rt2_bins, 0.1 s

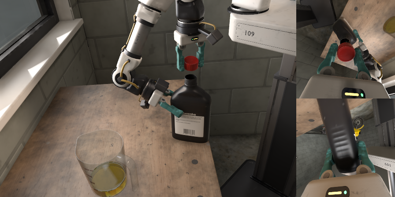R 409 -177 120, -43 77 -47, -87 -49 0, 56. L 393 -151 265, 1 0 -100, 89 -45 1, 38. Camera 872 238 579, -52 -64 -56, -73 68 -9

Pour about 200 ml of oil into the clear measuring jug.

0 128 128 128 128 128 128 89 127 128 122 128 128 128 154
